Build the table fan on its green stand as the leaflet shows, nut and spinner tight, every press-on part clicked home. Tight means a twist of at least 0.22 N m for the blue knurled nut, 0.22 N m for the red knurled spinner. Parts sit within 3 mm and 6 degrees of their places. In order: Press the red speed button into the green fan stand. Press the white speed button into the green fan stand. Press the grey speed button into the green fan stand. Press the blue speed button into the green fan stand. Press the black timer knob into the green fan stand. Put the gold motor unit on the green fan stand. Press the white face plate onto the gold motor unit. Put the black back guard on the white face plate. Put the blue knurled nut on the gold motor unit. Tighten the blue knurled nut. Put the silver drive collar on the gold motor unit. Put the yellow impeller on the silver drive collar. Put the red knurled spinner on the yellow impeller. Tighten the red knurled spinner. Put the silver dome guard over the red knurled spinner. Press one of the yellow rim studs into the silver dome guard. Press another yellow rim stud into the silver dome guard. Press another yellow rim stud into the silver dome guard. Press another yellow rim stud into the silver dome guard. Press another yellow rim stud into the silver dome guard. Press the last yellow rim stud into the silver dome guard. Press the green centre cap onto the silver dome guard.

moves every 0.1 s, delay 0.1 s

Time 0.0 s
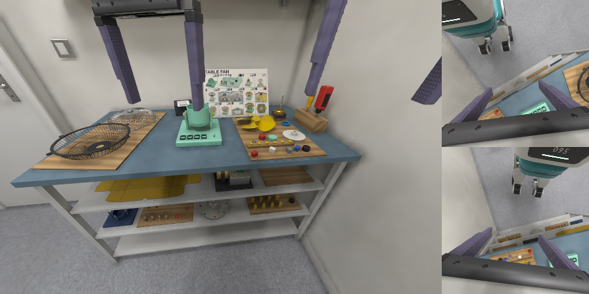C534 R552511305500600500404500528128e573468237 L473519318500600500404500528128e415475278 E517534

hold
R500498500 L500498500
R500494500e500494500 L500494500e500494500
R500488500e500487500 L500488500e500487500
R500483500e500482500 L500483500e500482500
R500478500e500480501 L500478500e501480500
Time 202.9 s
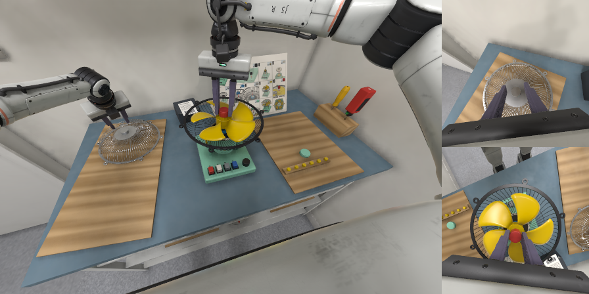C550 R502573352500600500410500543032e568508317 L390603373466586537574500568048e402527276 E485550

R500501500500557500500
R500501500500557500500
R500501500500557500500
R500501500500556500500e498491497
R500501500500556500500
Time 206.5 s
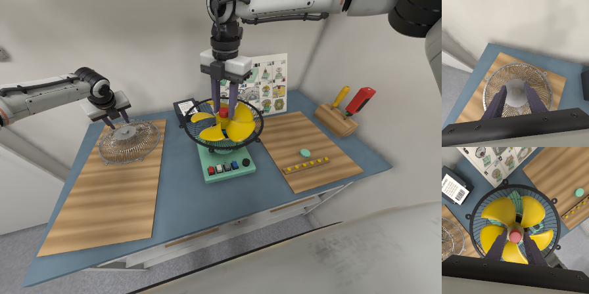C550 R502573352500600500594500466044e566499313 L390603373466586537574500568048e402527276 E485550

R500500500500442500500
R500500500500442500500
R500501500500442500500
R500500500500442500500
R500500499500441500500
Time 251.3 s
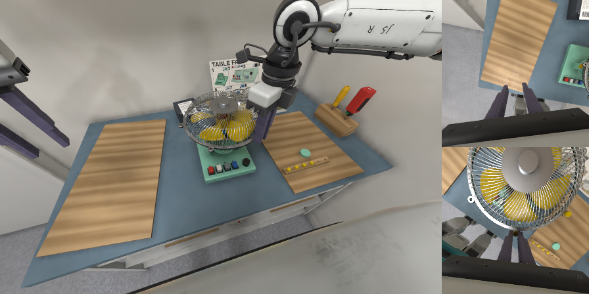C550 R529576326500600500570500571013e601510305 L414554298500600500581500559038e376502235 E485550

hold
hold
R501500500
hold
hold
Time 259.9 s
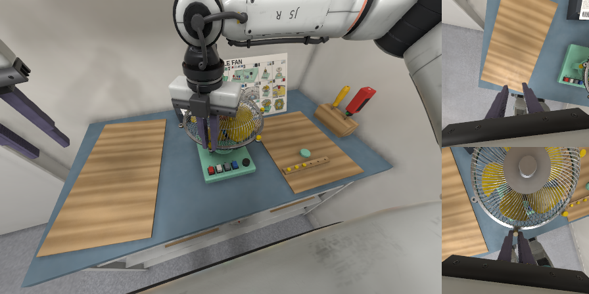C550 R493573316500600500597500476013e568504315 L414554298500600500581500559038e376503235 E485550

R500510500
R500510500
R500511500
R500512500
R500510500
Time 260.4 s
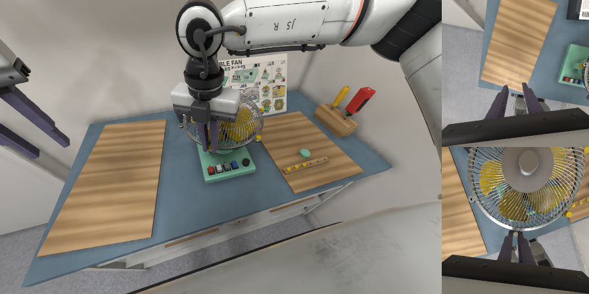C550 R493576316500600501597500475013e568506316 L414554298500600500581500559038e376503236 E485550

R500506500
R500502499
R500499500
R500497500
hold
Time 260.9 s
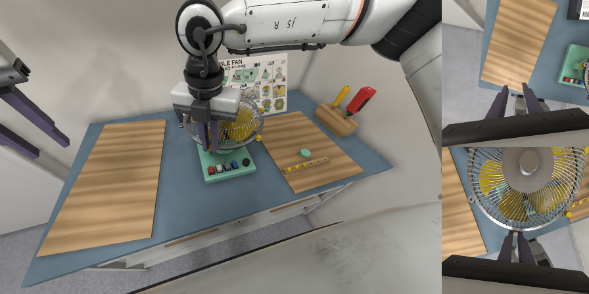C550 R493576316500600500597500476013e568505315 L414554298500600500581500559038e376503235 E485550

hold
R500500500
hold
hold
hold
R500500500500500500510
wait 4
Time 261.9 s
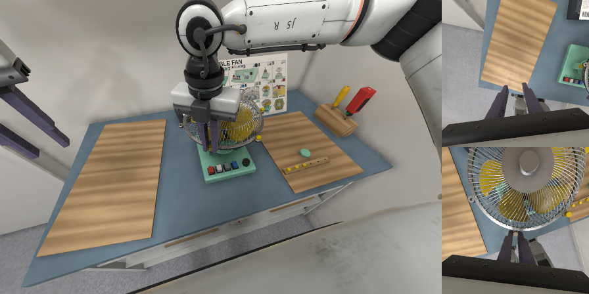C550 R493576316500600500597500476023e568506316 L414554298500600500581500559038e376503235 E485550

hold
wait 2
R501486499
R504473498500498500503
R521472495500488500500
R539481492500478500500
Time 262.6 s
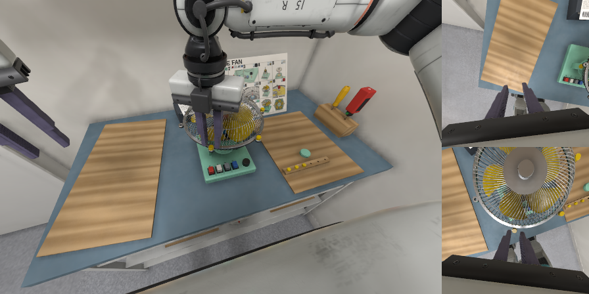C550 R497567315500600500599500483023e572503314 L414554298500600500581500559038e376503235 E485550

R551500490500472500500
R555518489500469499500
R554528490500468499500
R553532493499469499500
R553533499499469499500
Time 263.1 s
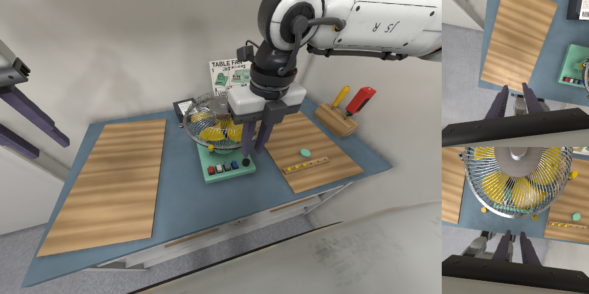C550 R526576310500600500592500539026e601514306 L414554298500600500581500559038e376503235 E485550

R553533505500468499500e548526468
R552534510500468500500e543522463
R550533513500468500500
R549533517500468499500
R548533521500469499500
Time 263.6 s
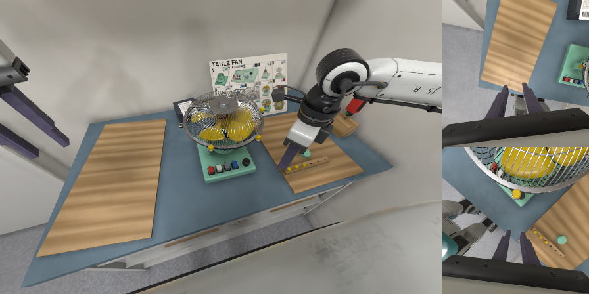C550 R554595316499600500553501585026e624527287 L414554298500600500581500559038e376503235 E485550

R547532524501469499500
R546531526501469499500
R544530527501470500500
R541529526500472500500
R532522521501478499500
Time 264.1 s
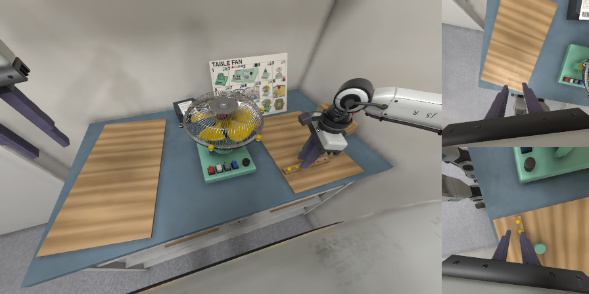C550 R579612330499600499499501600026e630532276 L414554298500600500581500559038e376502235 E485550

R520514515501486499500
R509506508501493500500
hold
R500500500
hold
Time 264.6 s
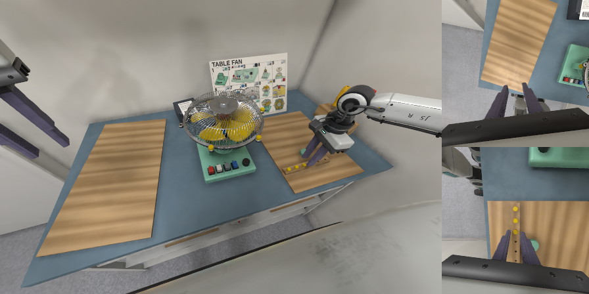C550 R585616334500600500485500599026e630532276 L414554298500600500581500559038e376502235 E485550

hold
hold
R499500500
hold
R499500500
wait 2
R499508501
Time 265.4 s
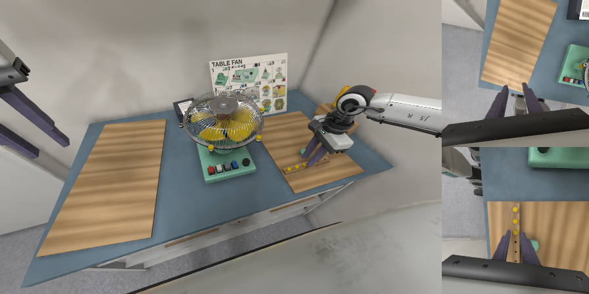C550 R584616334500600500486500599026e630532276 L414554298500600500581500559038e376502235 E485550

R499517501
R500519500
R500516500
R499509500
R500503500
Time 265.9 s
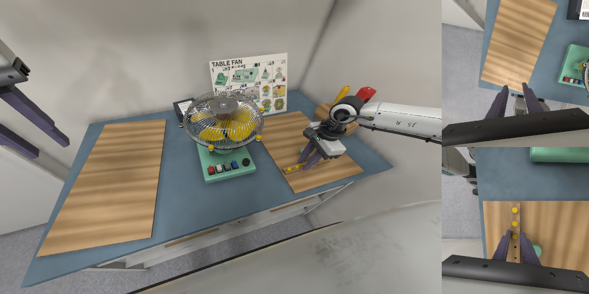C550 R584624334500600500486500599026e629533278 L414554298500600500581500559038e376502235 E485550

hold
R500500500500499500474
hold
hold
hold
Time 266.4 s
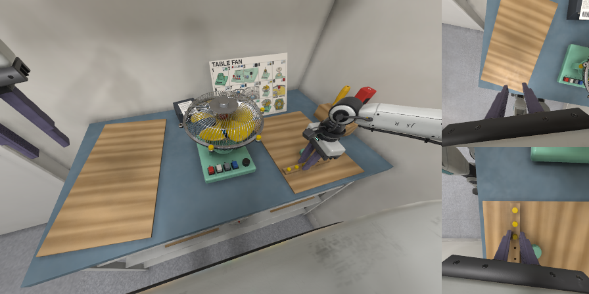C550 R584624334500600500485500599014e629533278 L414554298500600500581500559038e376502235 E485550

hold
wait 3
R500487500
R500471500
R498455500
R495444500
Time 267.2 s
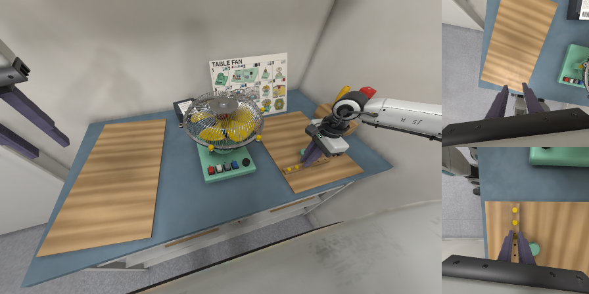C550 R584618334500600500485499599014e630533276 L414554298500600500581500559038e376502235 E485550

R489440501
R482440501e493487514 Le500500500
R474442501
R467444502499499500500
R459451503499498500500
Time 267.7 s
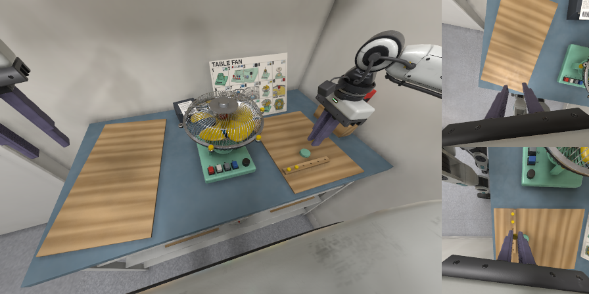C550 R574583335500600501485499599013e626525283 L414554298500600500581500559038e376502235 E485550

R453457504
R447464504500498500500
R443469503500498500500e462475534
R441475503500498500500e458475531
R439480504
